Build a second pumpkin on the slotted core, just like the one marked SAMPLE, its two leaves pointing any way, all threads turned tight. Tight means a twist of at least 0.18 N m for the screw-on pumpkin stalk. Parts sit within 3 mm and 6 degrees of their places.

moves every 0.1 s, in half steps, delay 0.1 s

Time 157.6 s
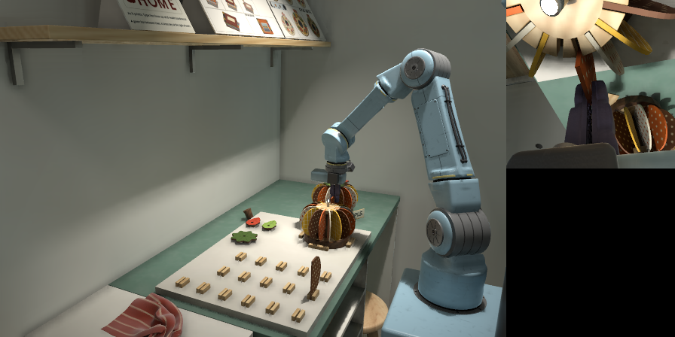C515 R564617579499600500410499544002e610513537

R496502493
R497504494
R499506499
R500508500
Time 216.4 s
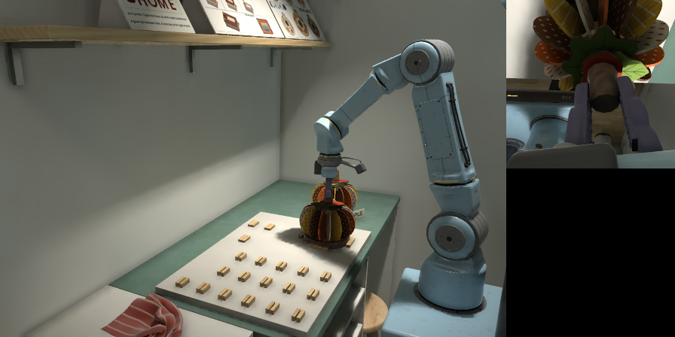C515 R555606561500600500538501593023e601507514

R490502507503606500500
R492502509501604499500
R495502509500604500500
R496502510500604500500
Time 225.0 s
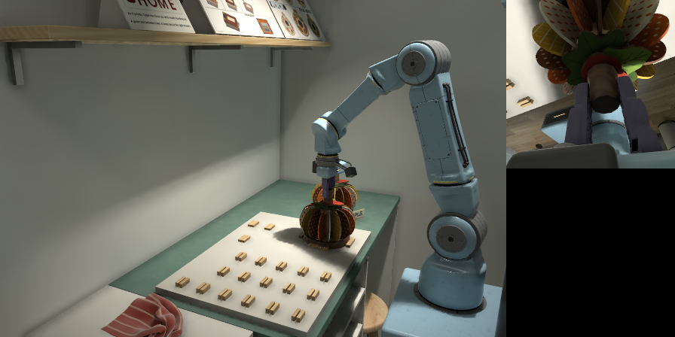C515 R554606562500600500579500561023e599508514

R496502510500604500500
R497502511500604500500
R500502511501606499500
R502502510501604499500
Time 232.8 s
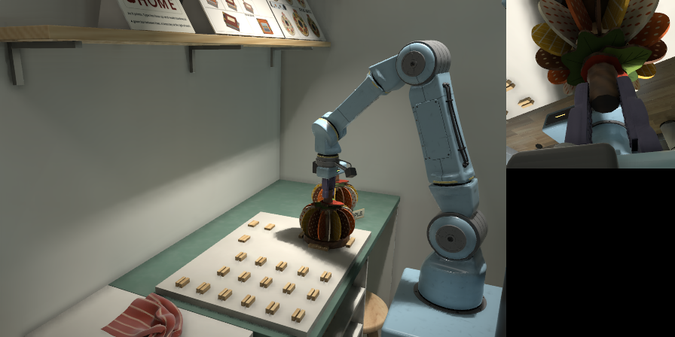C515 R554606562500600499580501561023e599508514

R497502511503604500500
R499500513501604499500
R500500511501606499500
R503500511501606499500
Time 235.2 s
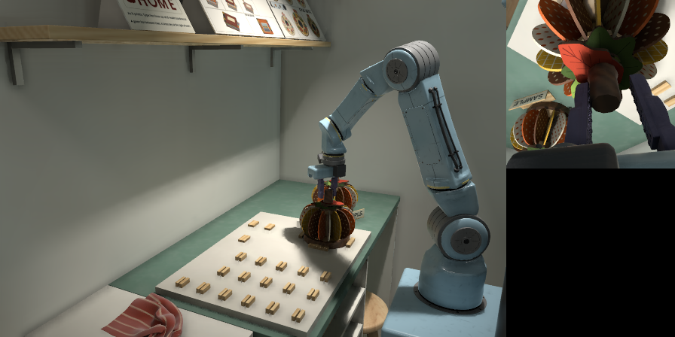C515 R559607565499600500410499456034e590509506

R501500501
R506498503
R507498504500490500500
R501498504500474500500
R496500507499444499500
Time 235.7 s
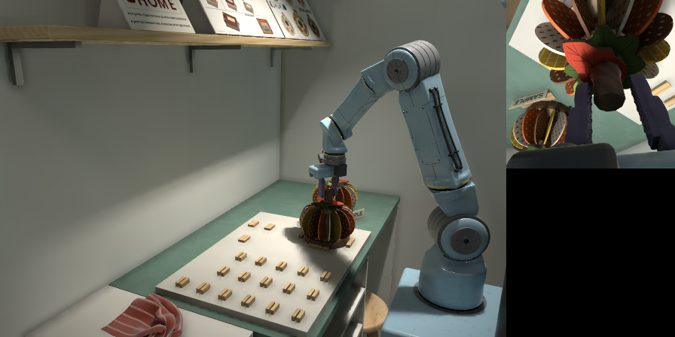C515 R560607566499600500413499451034e591509506

R492500509499414499500
R487502510500396500500
R487500507500392500500
R485500505500390500500
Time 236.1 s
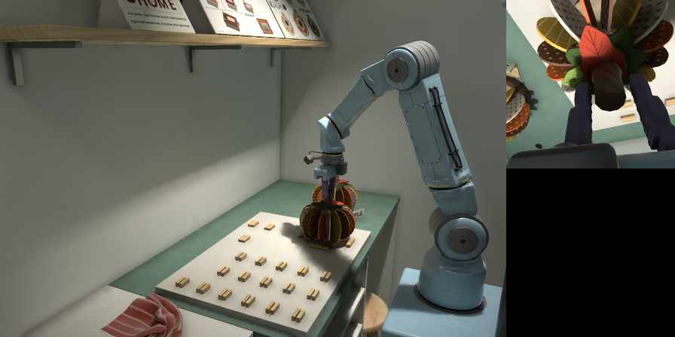C515 R558607568500600500461500408034e592509510

R484500502500392500500
R486500497500390500500
R486500495499390499500
R487500493499392499500
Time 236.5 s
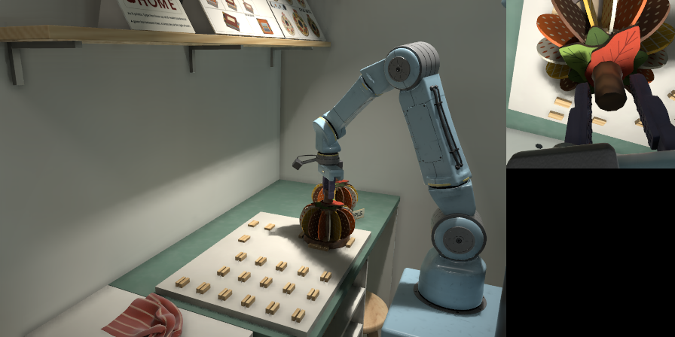C515 R555606568500600500541500409034e593509513

R489502492500392500500
R491500486499390501500
R494500486500390500500
R497500486500392500500
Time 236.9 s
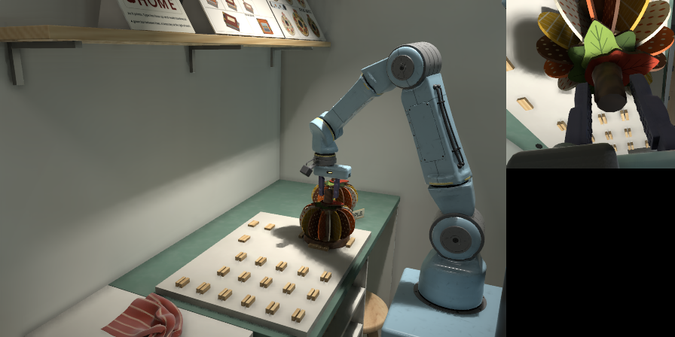C515 R552607565500600500595500468034e596509514

R500500483499392499500
R504500484499392499500
R507500487500394500500
R508500489500396500500
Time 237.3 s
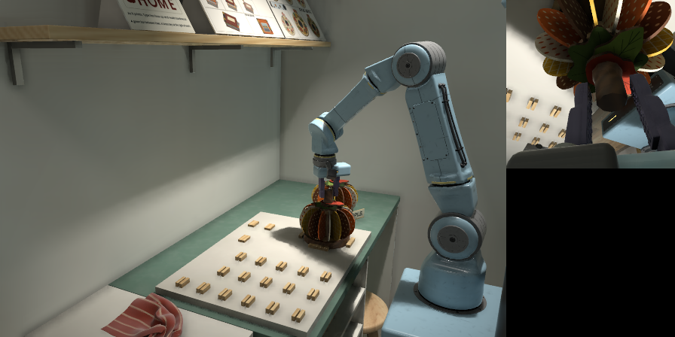C515 R553607562500600500588500548034e599508514

R510500490500396500500
R511500491500396500500
R513500496500400500500
R513500498500412500500
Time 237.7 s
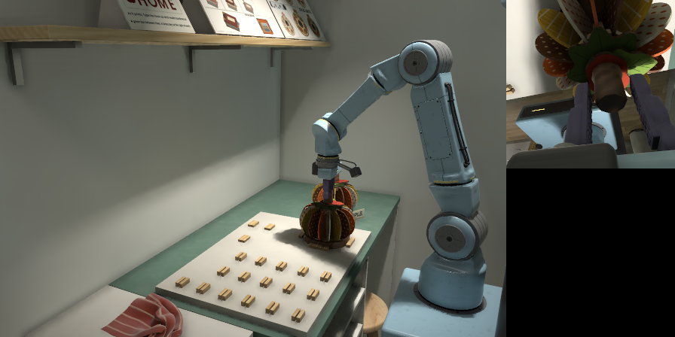C515 R555607560500600500529500596034e602507514

R510500498500434500500
R506500500500462500500
R503500500499482499500
hold
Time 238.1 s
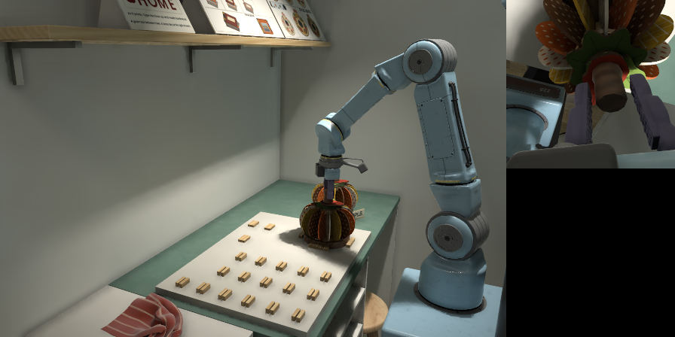C515 R557607560500600500487500599034e604507514

hold
R499500504
R497500509499502501479
R499500507
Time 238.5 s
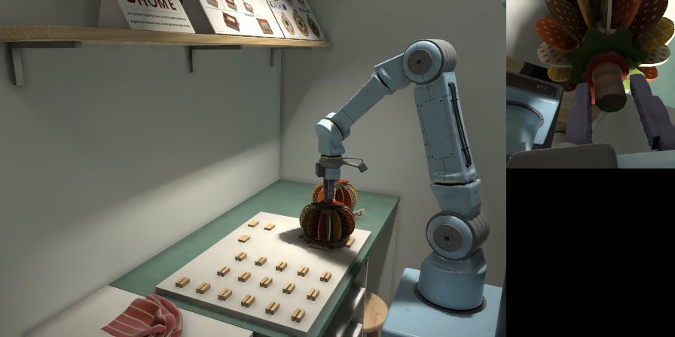C515 R557607560500600500486500599034e603507515

R500500503500500500500
hold
hold
hold
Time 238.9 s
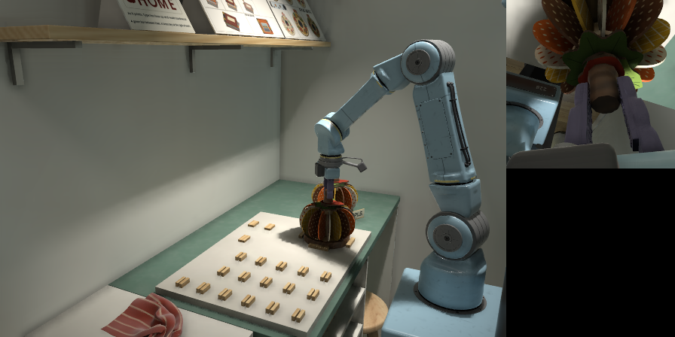C515 R557607561500600499486501599023e603507515

R500500500500502500500
R500500500500514500500
R497500500500532500500
R494500500500562500500
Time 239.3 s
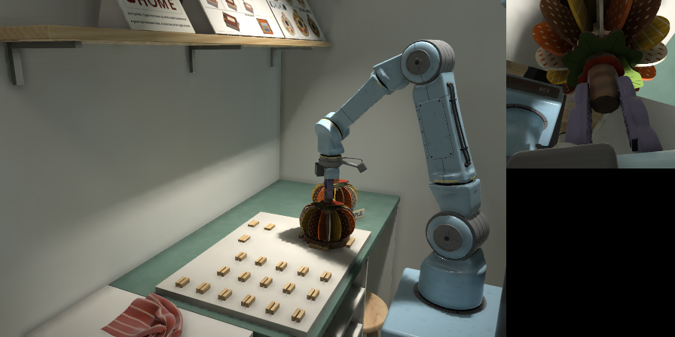C515 R556607561500600499498501600023e603507515

R492500503501588499500
R490500504501598499500
R492500506500600500500
R493500507501604499500
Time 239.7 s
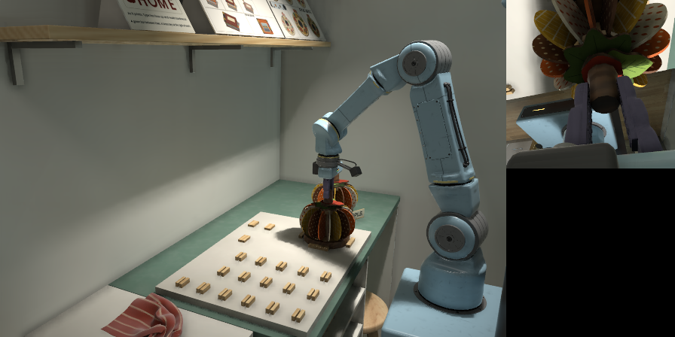C515 R554607562500600499564501577023e600508514

R493500507501604499500
R496500510501606499500
R497502511500606500500
R499502510500606500500
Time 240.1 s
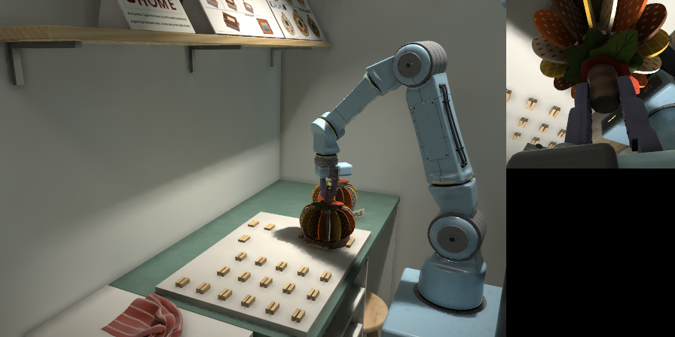C515 R553607564499600499600501509023e598508514

R499500510501606499500
R502500510501606499500
R504502510500604500500
R509502508500604500500
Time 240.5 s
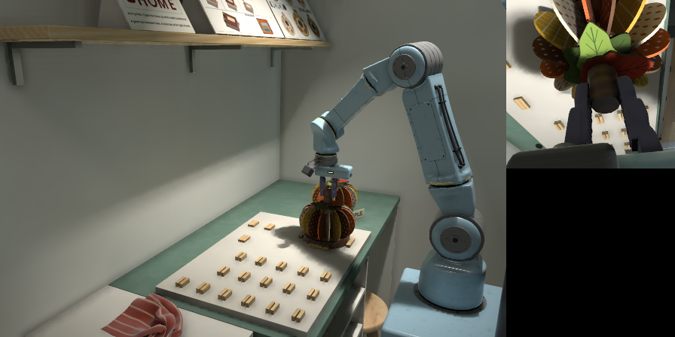C515 R554607566500600499576500435023e595509513

R509502505501604499500
R510502504501604499500
R509502503500600500500
R507502501499588499500
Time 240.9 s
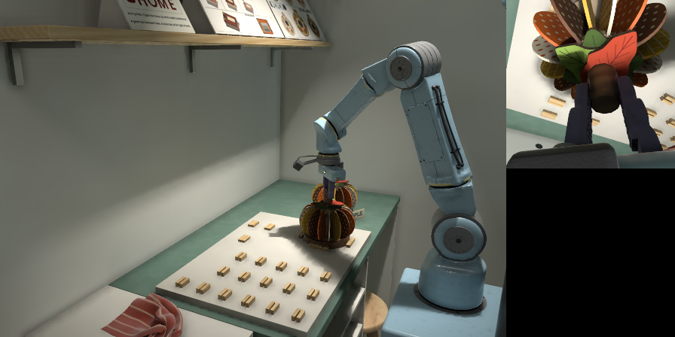C515 R556607567499600500509500400023e593509511

R507502501500578497500
R506502500500568500500
R507502498500558500500
R504502499500546500500
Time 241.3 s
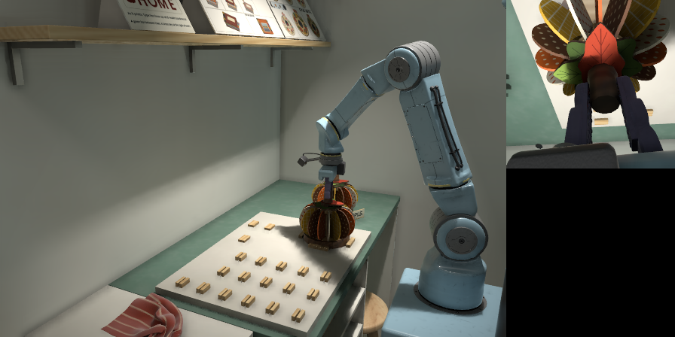C515 R558607567499600499459499409023e592509509

R501502499500538500500
R501502499500528500500
R500502500500518500500
R500502500500510500500
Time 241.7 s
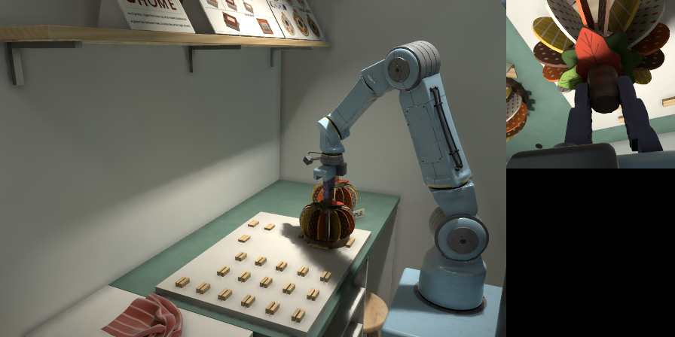C515 R558607566499600500441499419023e592509508

hold
hold
R499502501499502499517
hold
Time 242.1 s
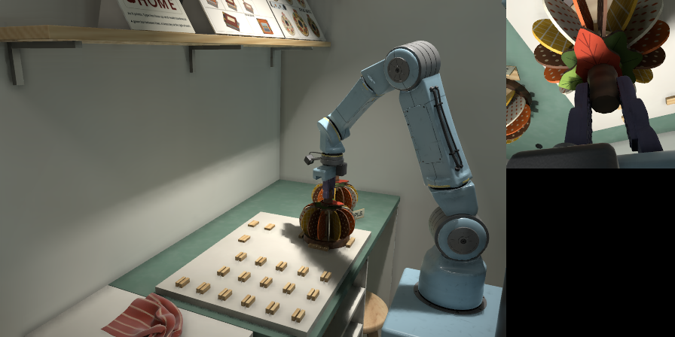C515 R558607566500600499440499420027e591509508

R500500500500500500500
hold
R501500501
R503500506
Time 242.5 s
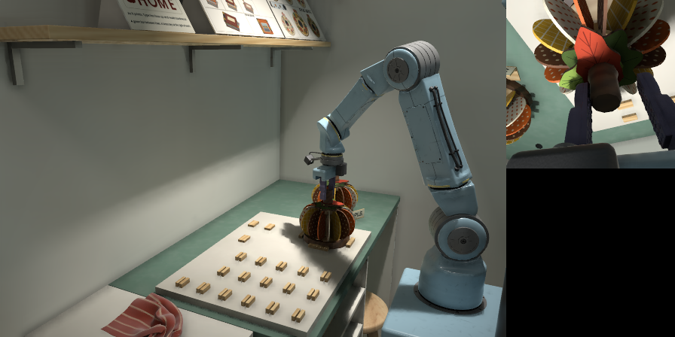C515 R558607566500600499440499420040e591509508

R504494507500500500520
R503486503
R501476499
R501458499
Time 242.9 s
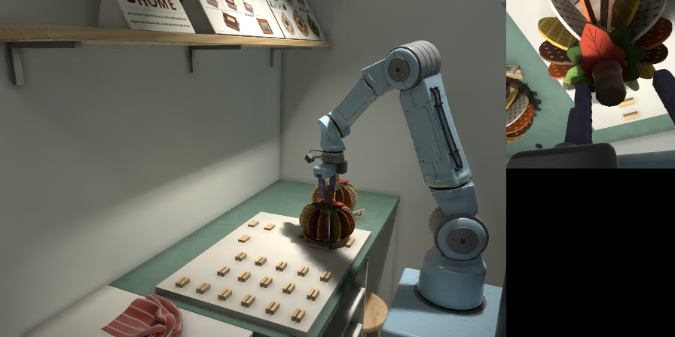C515 R559604567500600499440499420060e593508508

R506444494
R511436483
R515438473
R521448464
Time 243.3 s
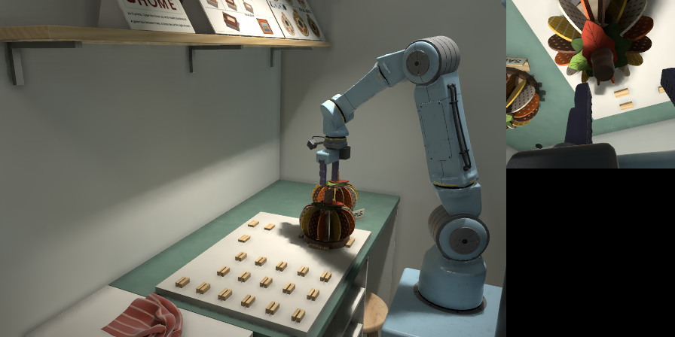C515 R561591564499600500440499420060e605505504

R521462464
R515480473
R508494486
hold
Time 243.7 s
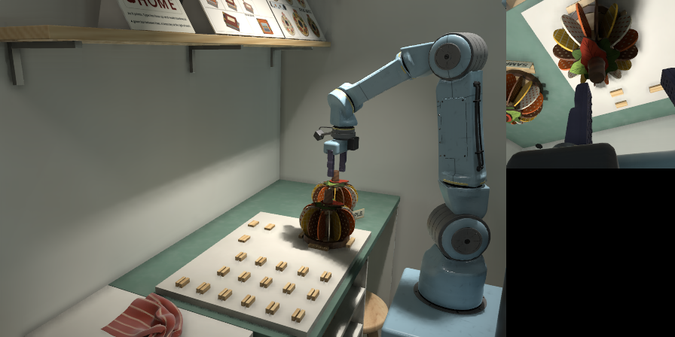C515 R564585558500600500440499420060e616504502

R501500499
hold
hold
hold
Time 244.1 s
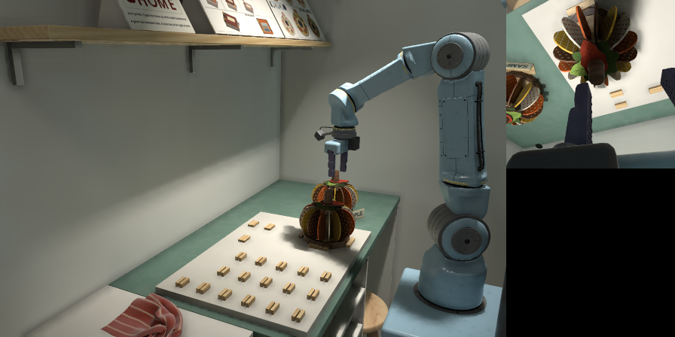C515 R565585558500600500440499420060e616504502

hold
hold
hold
hold
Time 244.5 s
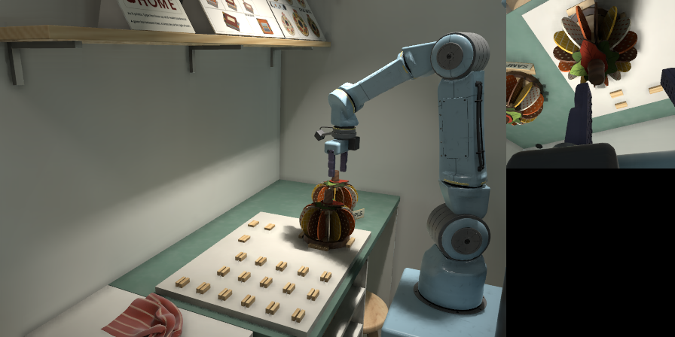C515 R564585558500600499440499420060e616504502

done
